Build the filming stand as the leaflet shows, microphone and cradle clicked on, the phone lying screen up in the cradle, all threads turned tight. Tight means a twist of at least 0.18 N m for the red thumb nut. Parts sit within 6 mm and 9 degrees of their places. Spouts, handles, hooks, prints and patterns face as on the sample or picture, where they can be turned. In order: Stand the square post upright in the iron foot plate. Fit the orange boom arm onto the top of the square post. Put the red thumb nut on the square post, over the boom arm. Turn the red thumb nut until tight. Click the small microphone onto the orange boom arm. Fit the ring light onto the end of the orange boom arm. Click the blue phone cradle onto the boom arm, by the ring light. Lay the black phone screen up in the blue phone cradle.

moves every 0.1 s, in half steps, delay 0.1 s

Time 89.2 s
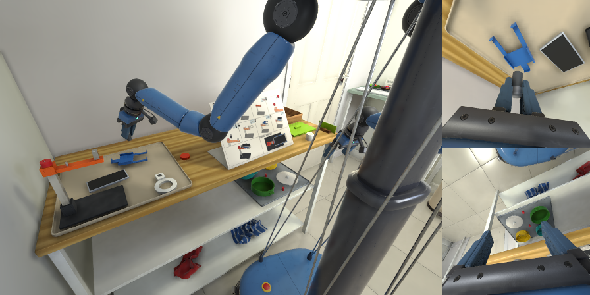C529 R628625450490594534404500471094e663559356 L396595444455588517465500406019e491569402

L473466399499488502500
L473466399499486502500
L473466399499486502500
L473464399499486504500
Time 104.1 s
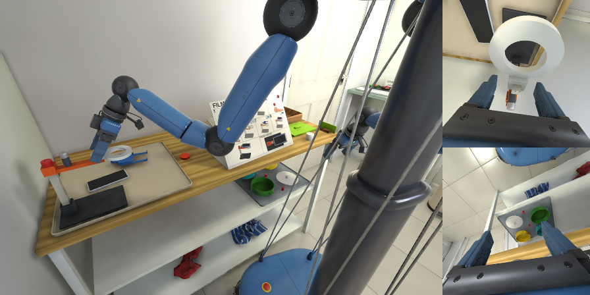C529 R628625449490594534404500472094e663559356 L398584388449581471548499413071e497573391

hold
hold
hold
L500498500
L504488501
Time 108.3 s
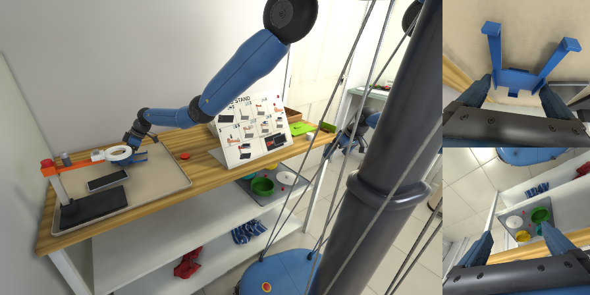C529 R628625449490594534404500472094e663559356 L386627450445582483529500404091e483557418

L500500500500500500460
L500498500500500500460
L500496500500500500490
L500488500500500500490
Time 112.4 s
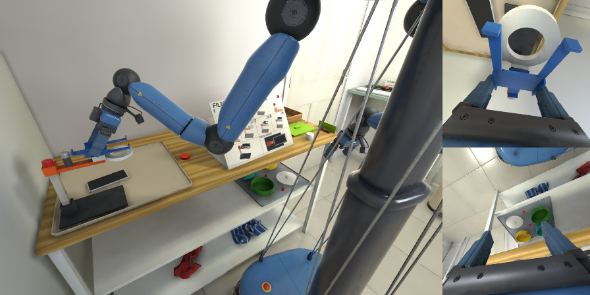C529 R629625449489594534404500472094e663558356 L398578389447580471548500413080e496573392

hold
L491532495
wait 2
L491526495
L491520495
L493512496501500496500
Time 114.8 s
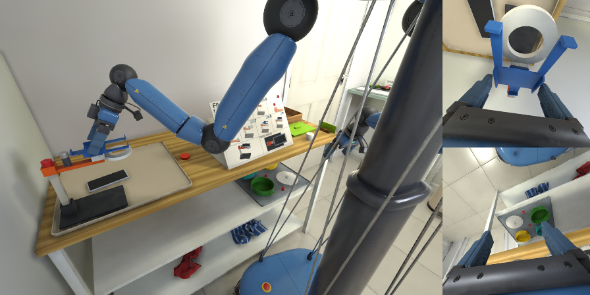C529 R628625449490594534404500472094e663559356 L398575389449581472548500412089e493572392

L501456558499500496500
L489468580498500493500
L477488593498500493500
L469506597498498493500
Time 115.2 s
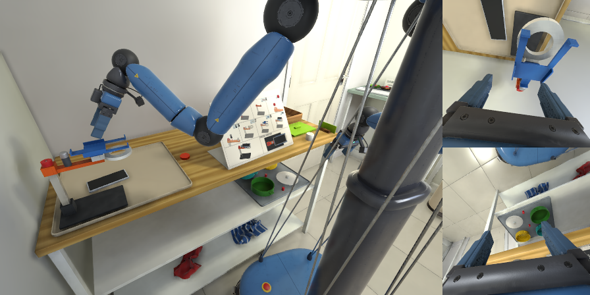C529 R628625449490594534404500472094e663559356 L398567401451582470549497413089e487567399

L472526588500496494500
L478546575501494496500
L487568555502492499500
L497586534506490502500
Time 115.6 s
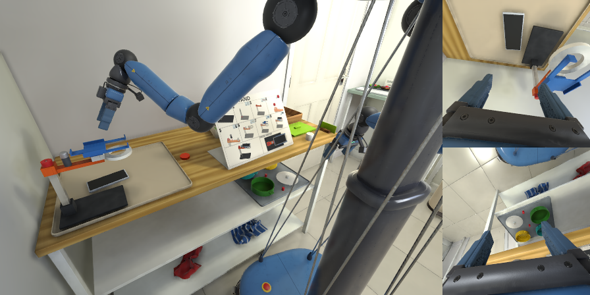C529 R627625450490594534404500472094e663559356 L392574421457584467552494415089e482560410

L505600520508490500500
L509602513508490500500
L514602510506492500500
L517602507507496498500
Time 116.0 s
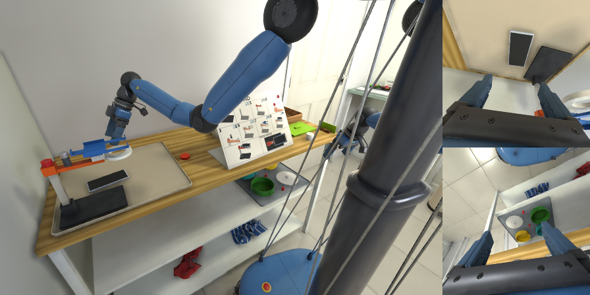C529 R628625449490594534404500472094e663559356 L393595426459586468559498419089e487564409

L515596504505498497500
L508586500502498499500
L503568497502500499500
L497546495502500499500
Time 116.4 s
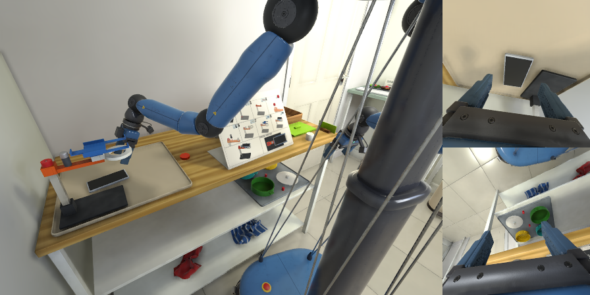C529 R628625449490594534404500472094e663559356 L395616427461587469561499421089e489566408

L497522497
L498506499
hold
hold
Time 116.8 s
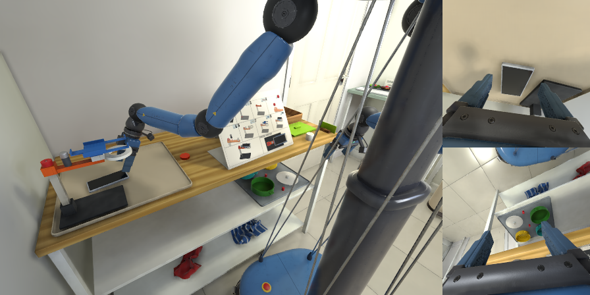C529 R628625449490594534404500472094e663559356 L395620426462588470561499421089e489566408

L499508498
L497520497
L495530496502500501500
L493536496
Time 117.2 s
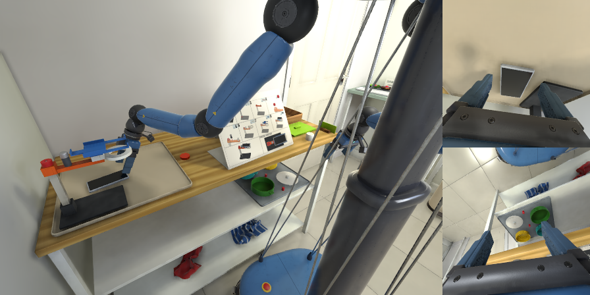C529 R628625449490594534404500472094e663559356 L394623426462588470561500421089e488565407

L493532494
L495522495
L499510498
L500502500
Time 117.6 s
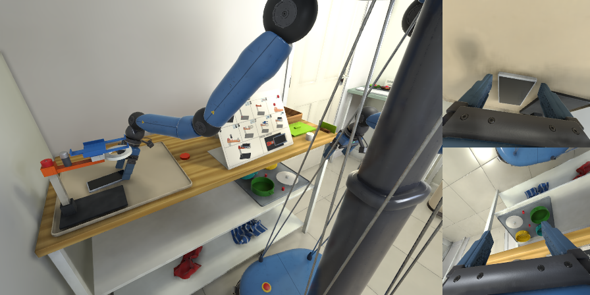C529 R628625449490594534404500472094e663559356 L393629425462588471561500421089e487564407

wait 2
L500500500500500500460
L500500500500500500460
L500500500500500500460
hold
L500498500500500500460
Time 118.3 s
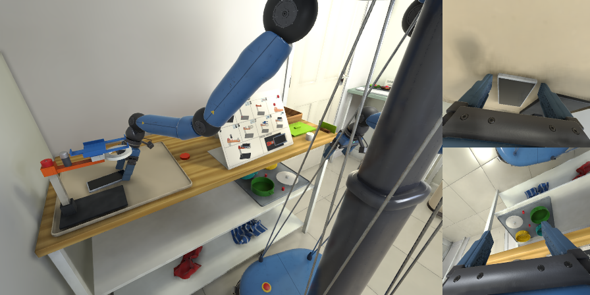C529 R628625449490594534404500472094e663559356 L393630425462588471561500421076e487564407

L500498500500500500460
L500498500500500500490
L500498500500500500490
R496500499500498500500 L500494500500500500490
R488500497499496502500 L500484500
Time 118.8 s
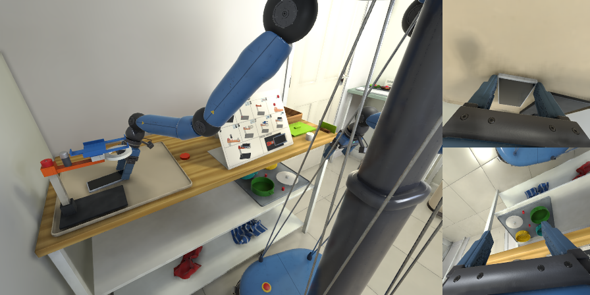C529 R628625449490594534404500472094e663559356 L393630425462588471561500421071e487564407

R474500495496490505500 L507464498
R459498491495482509500 L518444496
R439498488497476512500 L537438493
R421498485496468515500 L559444487500500500500
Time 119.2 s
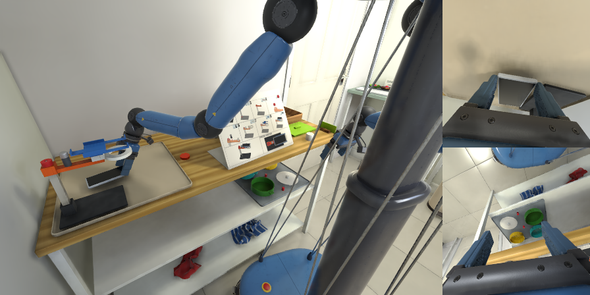C529 R620625448482594530408495462094e672560363 L396621424462588471561501420071e491568405

R406498481496462522500 L579458482501500498500
R394496477497458526500 L588468481503500497500
R387494475500454529500 L591474477509502496500
R382494476504454532500 L592474475514502495500
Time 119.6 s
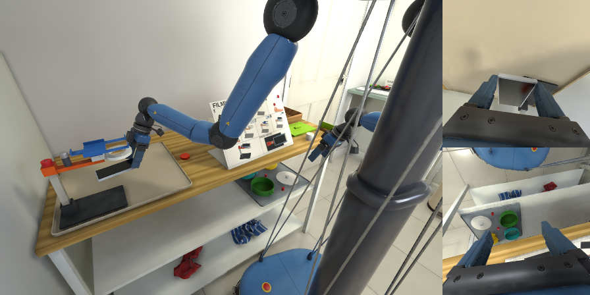C529 R599625444460589520425480437094e678566377 L413612421463589474560502420071e506577399

R385492475505456535500 L588472474518502495500
R386490477508456538500 L586472474521504493500
R386490477511458542500 L579474478521504493500
R388488476513460545500 L567478483518502495500
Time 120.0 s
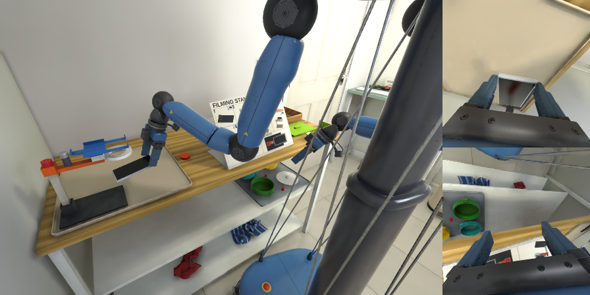C529 R573623438434575506457469415094e675572388 L432606415466593488558511419071e521581390

R392486477513464545500 L549484488516500496500
R394484477514466547500 L529490491509500496500
R394482477516470548500 L516494496505500497500
R396482478515474550500
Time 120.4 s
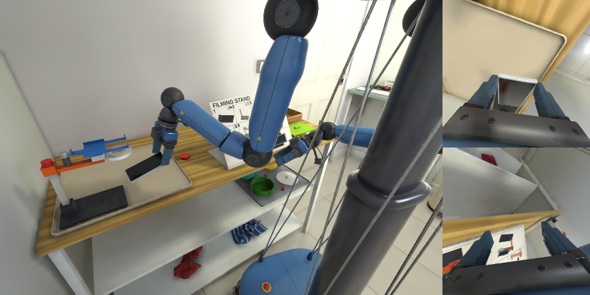C529 R550620433413548492492469405094e667578398 L441602413469595498558517420071e526582388

R404482478516476548500
R416484481515482545500
R431484485512488539500 L500498500499500502500
R447488490510492532500
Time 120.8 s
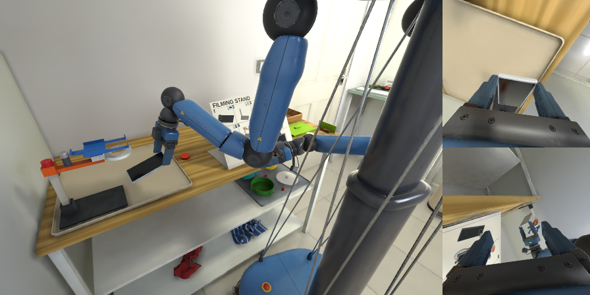C529 R530617427404518480517481403094e654582407 L442603413470595498558517421071e526582387

R463492492508494523500
R476494496505498514500
R486496498502500507500
hold
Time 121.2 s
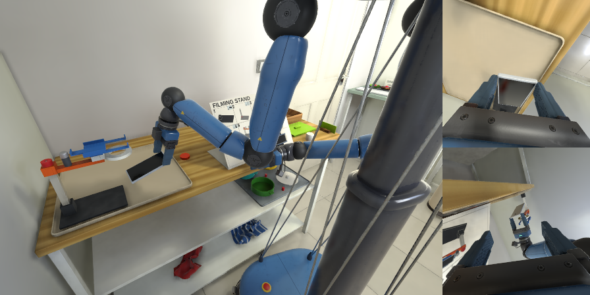C529 R522615426403504477522489403094e648583411 L442603413469595498558518421071e526582387

hold
hold
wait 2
R502500499
hold
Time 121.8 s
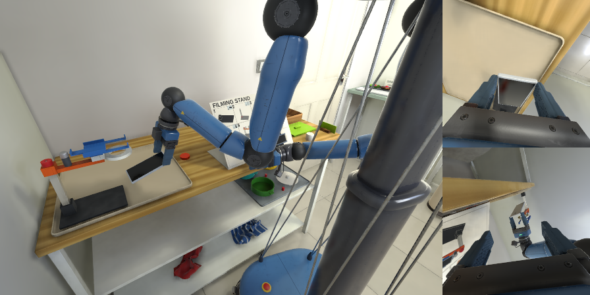C529 R522615426403504478522489403094e648583411 L442603413469595498558518421071e526582387

hold
hold
R508500502499500498500 L501502496497502503500
R515502504498502493500 L502508494495506505500
R527506507496504484500 L512518508491508504500
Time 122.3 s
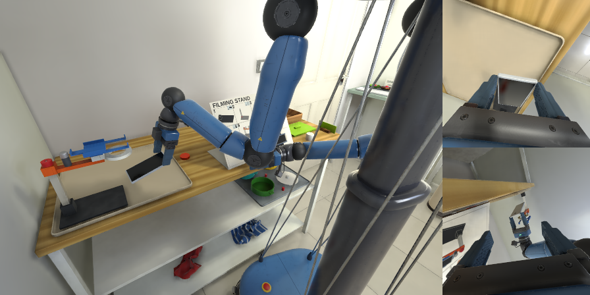C529 R523615426403505477522489403094e648583410 L442603412468595498558517420071e527582387

R541508511494506478500 L528530526489510501500
R558512516493510471500 L539538546489512501500
R573514520491514464500 L549540557490514499500
R587516524487518457500 L546536558490512497500
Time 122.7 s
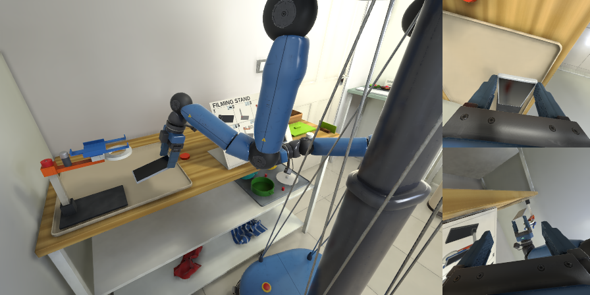C529 R533618429404523483513481403094e660580403 L448610419467594493550511414071e533583386

R596518526486524453500 L538530550493508496500
R602518528486528453500 L526520534497504497500
R605516526483532454500 L517512521499502498500
R607514525483534454500
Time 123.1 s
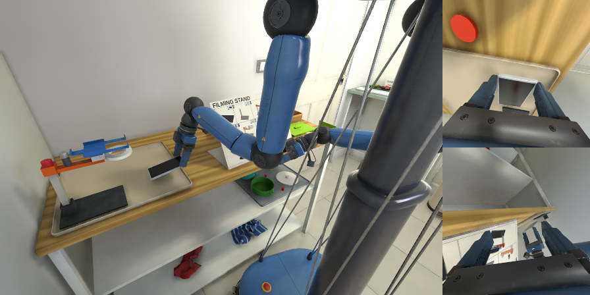C529 R555621435415553496486470406094e671575392 L455616429469594490546506411071e533583386

R609512526485536457500 L501500502
R609510526486540459500
R610508524486542461500
R612508522487544463500
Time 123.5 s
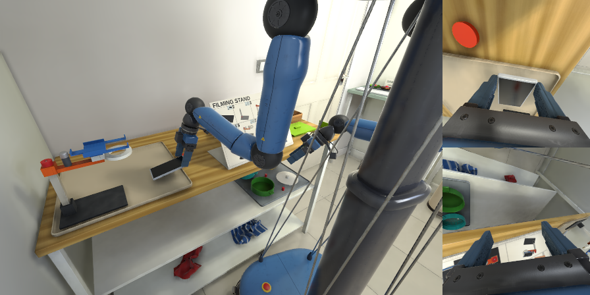C529 R579623440437577509451470418094e676569381 L456617430469595490545505411071e533583386

R614508523491546466500
R616506521496546468500
R615506521500546469500
R604506520501542473500
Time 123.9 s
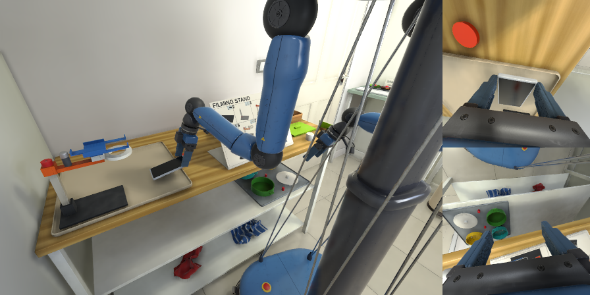C529 R604624445463590522420482443094e674563368 L456617430469595490545505411071e533583386

R593506517504536478500
R575506512505530483500
R559504510504524486500
R541502509503516490500
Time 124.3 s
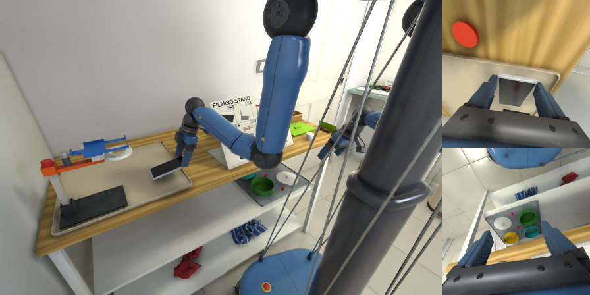C529 R623625449484594531406496465094e666559358 L456617430469595490546505411071e533583386

R526502505504510495500
hold
hold
hold
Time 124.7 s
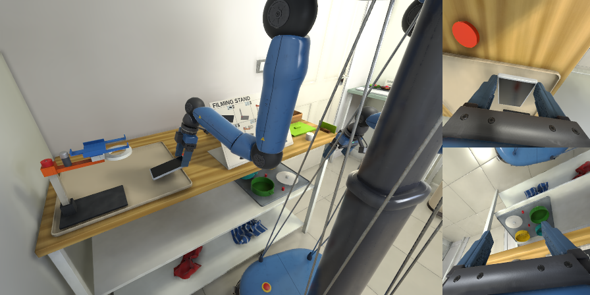C529 R627625449489593534404500471094e664559357 L456617430469595490546505411071e533583386

R500496500 L500494500
R500482500e501484502 L500480500e502482499
R500464500e501466502 L500464500e502464499
R500454500e501458502 L500452500e501456498
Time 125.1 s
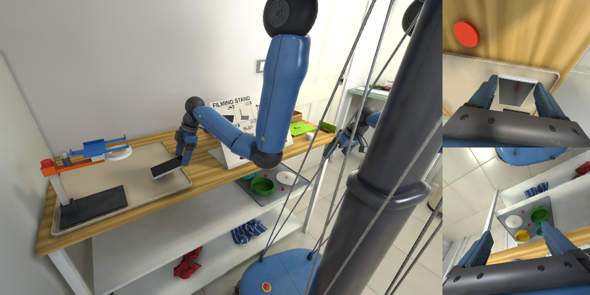C529 R627624450490593534404500471094e664557357 L456615430469595490545505411071e533582386

R502452501e502460501 L502450499e500458500
R502454501e502460501 L501450498e500460500
R501462498e501460502 L500462500e502460499
R500478500e501466502 L500478500e503466497
